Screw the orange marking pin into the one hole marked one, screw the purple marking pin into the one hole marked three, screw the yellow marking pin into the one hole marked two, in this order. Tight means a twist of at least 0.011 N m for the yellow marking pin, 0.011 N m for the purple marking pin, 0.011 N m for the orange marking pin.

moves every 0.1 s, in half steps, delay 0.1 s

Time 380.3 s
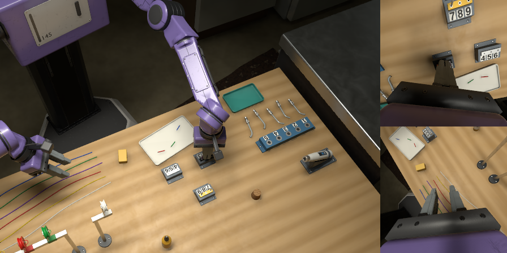C559 R426765372557582503505500400030e321690396 L529788398500600493400500494002e493713475

L500500503500366500500e488486489
L501498501500354500500
L501498501500366500500
L500498500500440500500
L500500500501530499495
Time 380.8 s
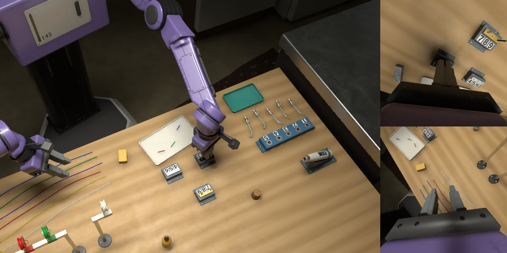C559 R426765372557582503505500400030e321690396 L529788398505600495438500421003e491711474

L500500500501600499500
L501500501500634500500
L501500501500646500500
L501500501500634500500
L501500501500560500500
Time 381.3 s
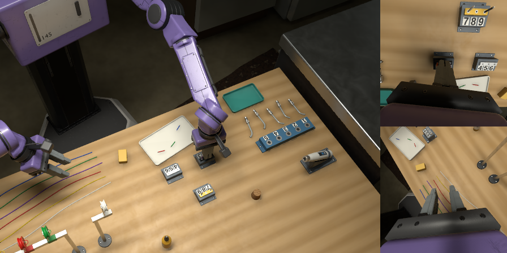C559 R426765372557582503505500400030e321690396 L529788398502600493403500477002e493712475

L501500501500470500510
L501500501500400500505e493486499
L501500501500366500500
L500500500500354500500
L500500500500366500500
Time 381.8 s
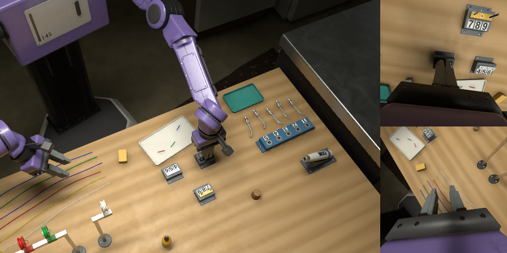C559 R426765372557582503505500400030e321690396 L529788398504600494420500440003e492711475

L500500500501440499500
L501500501500528497495
L500500500499600499500
L501500501500634500500
L501500501500648500500
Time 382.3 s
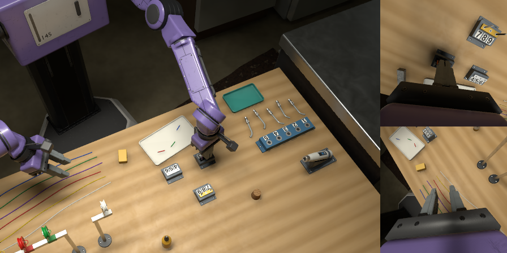C559 R426765372557582503505500400030e321690396 L529788398504600494420500440002e492711475

L501500501500636500500
L501500501500560500500e497504497
L501500501500470500510
L501500501500400500506
L501500501500366500500
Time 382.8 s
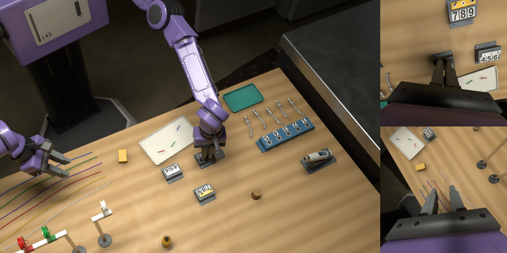C559 R426765372557582503505500400030e321690396 L529788398501600493401500483010e493712475

L501500501500352500500
L500500500500364500500
L500500500501440499500
L500500500501530499495
L499500501501600499500
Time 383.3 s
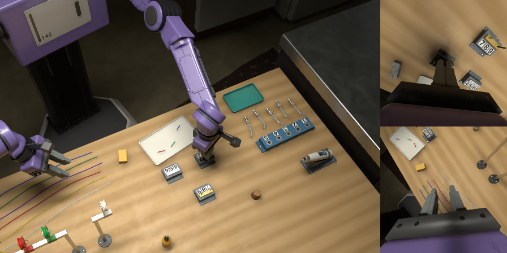C559 R426765372557582503505500400030e321690396 L529788398506600496440500420002e491712474

L499500501500634500500
L500500503500646500500
L500500503500636500500
L500500503500562500500
L500500503500472500510e495494493
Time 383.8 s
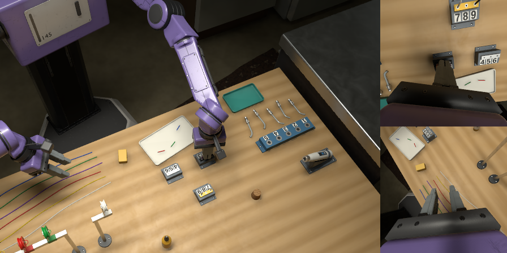C559 R426765372557582503505500400030e321690396 L529788398501600493400500492002e493712476

L500500503500402500505
L500500503500366500500
L501500501500354500500
L501500501500364500500
L501498501500436500500
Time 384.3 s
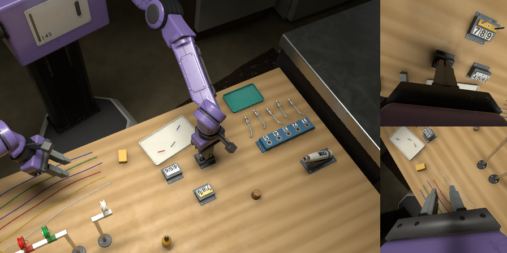C559 R426765372557582503505500400030e321690396 L529788398505600495433500426003e491711474

L501498501500520500495
L500498500500588500500
L501498501500620500500
L501498501500632500500
L501498501500630500500
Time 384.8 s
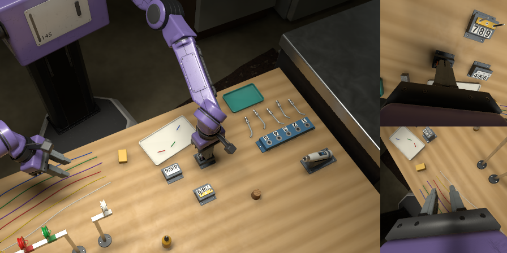C559 R426765372557582503505500400030e321690396 L529788398503600494412500452001e492711475

L501498501500596500500
hold
hold
L501498501499508499500
hold
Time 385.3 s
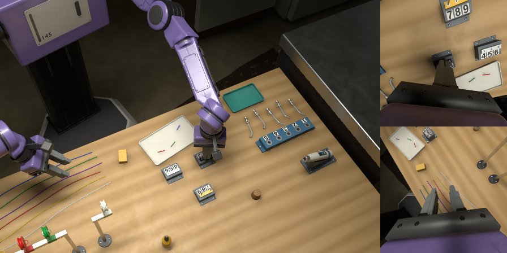C559 R426765372557582503505500400030e321690396 L529788398499600493400499501002e493713475

hold
hold
hold
L501500501501458499510
L501500501501416499505e490488493
L501500501501382499500
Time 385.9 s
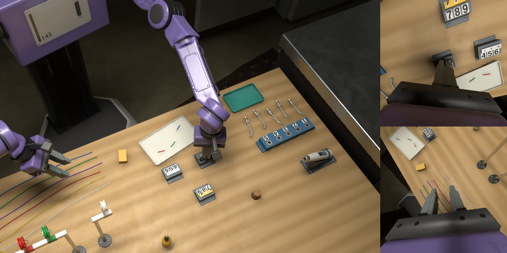C559 R426765372557582503505500400030e321690396 L529788398500600493400500498010e494713476

L500500500500368500500
L500498500500364500500
L500500500500378500500
L501500501500450500500
L500500500500534500495
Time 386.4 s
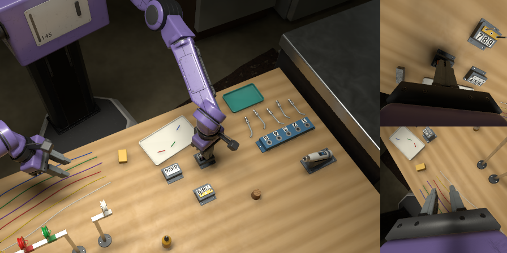C559 R426765372557582503505500400030e321690396 L529788398505600495435500424004e491711474

L500500500500602500500
L501500501500636500500
L501500501500648500500
L501500501500636500500
L501500501499560499500
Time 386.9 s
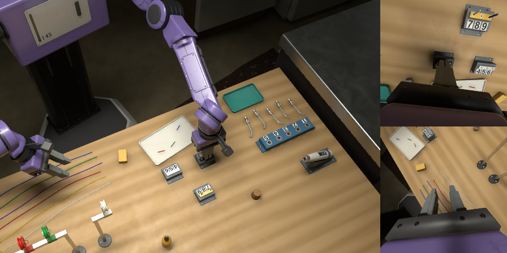C559 R426765372557582503505500400030e321690396 L529788398502600494406500467001e493712475

L501500501499470499510e498488496
L501500501500400500506
L501500501500364500500
L501500501500352500500
L501500501501364499500
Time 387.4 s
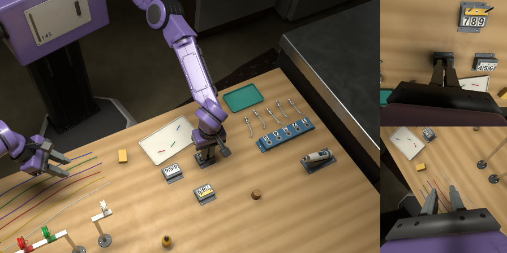C559 R426765372557582503505500400030e321690396 L529788398503600494414500449010e492711475

L500500503501440499500
L500500503501528499491
L499500501500598500500
L499500501500634500500
L500500503500648500500
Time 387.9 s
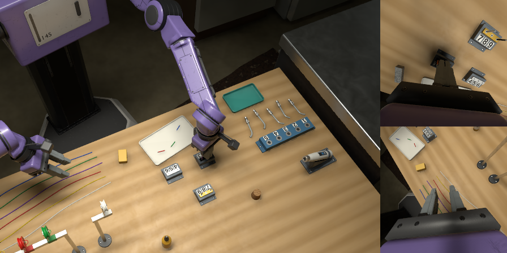C559 R426765372557582503505500400030e321690396 L529788398505600495426500433002e492711474

L500500503500638500500
L500500503500562500500
L500500503500474500510e494494495
Re500500500 L500500503500402500506
L500500503500368500500
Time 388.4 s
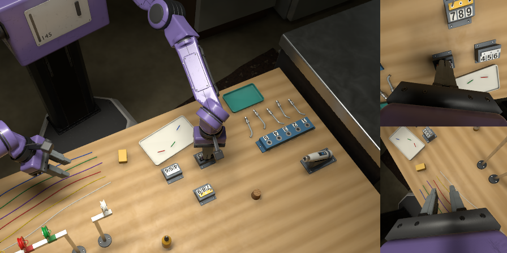C559 R426765372557582503505500400030e321690396 L529788398501600493401500490004e494712476

L501498501500354500500
L500500500500364500500
L501500499500440500500
L500500500500530500495
L500500503500600500500
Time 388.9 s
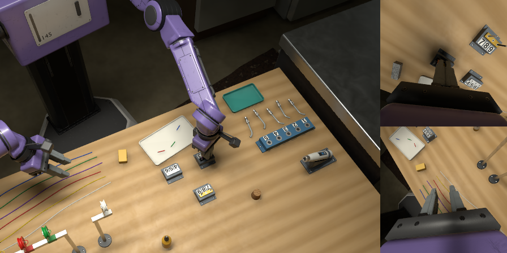C559 R426765372557582503505500400030e321690396 L529788398506600495441500419005e491711474

L500500503500634500500
L500500503501646499500
L500500503501636499500
L500500503500562500500
L501500501500472500510
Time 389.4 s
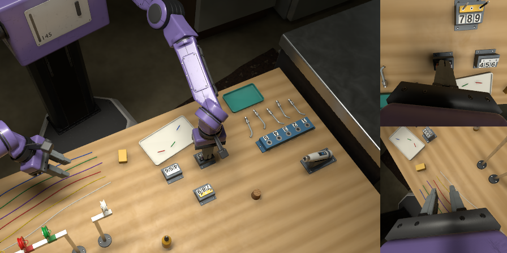C559 R426765372557582503505500400030e321690396 L529788398501600493401500485002e493712475

L501500501500402500505
L501500501500366500500
L501500501500354500500
L501498501500364500500e478498485
L500498500500440500500
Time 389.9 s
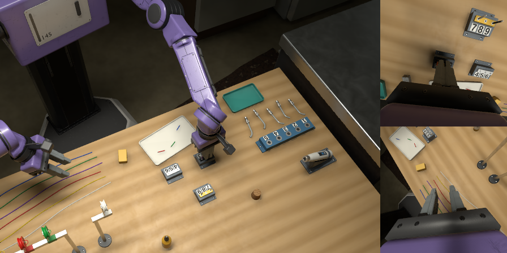C559 R426765372557582503505500400030e321690396 L529788398504600494420500440004e492711475

L500498500500528500495
L500498500500600500500
L501498501500634500500
L501498501500646500500
L501498501500636500500
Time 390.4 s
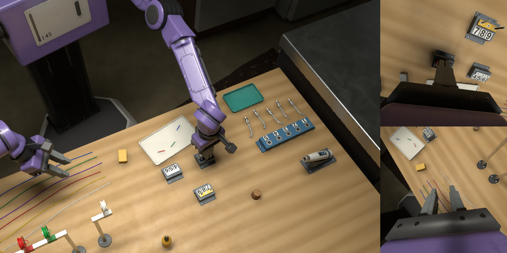C559 R426765372557582503505500400030e321690396 L529788398503600494414500449001e492711475

L501498501500560500500
L501498501499472499510
L501498501499400499505
L501500501500366500500
L501500501500352500500
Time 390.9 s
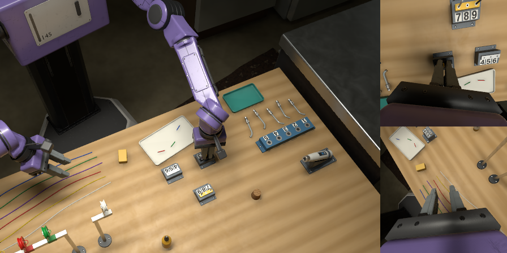C559 R426765372557582503505500400030e321690396 L529788398502600493403500476003e493712475

L500500500500364500500
L500500500501440499500
L500500500501530499495e497496500
L500500500500600500500
L501500501500634500500
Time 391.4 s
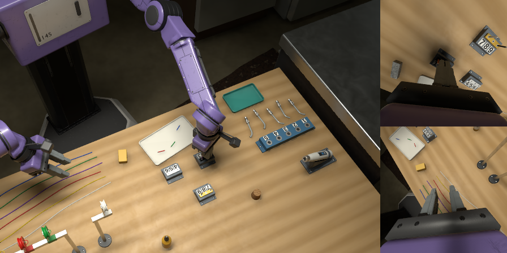C559 R426765372557582503505500400030e321690396 L529788398505600496436500423002e491712474

L501500501500646500500
L501500501500636500500
L501500501500560500500
L501500501500470500510
L501500501500400500506
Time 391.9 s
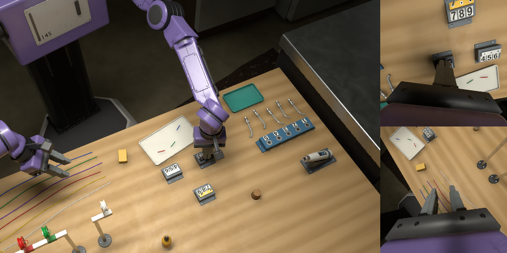C559 R426765372557582503505500400030e321689396 L529788398500600493400500496001e493713475

L501500501500366500500e487484493
L501500501500354500500
L500500500501366499500
L500498500500440497500
L499498501499528499495
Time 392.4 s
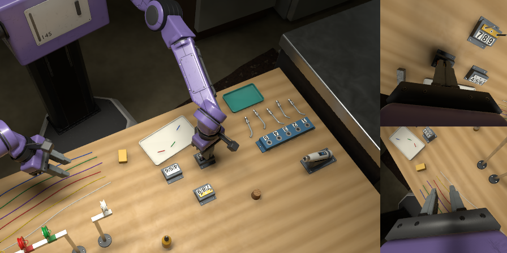C559 R426765372557582503505500400030e321690396 L529788398505600495433500426005e491712474

L499498501500600500500
L500498503500634500500
L500498503500648500500
L500498503500636500500
L500498503500564500500
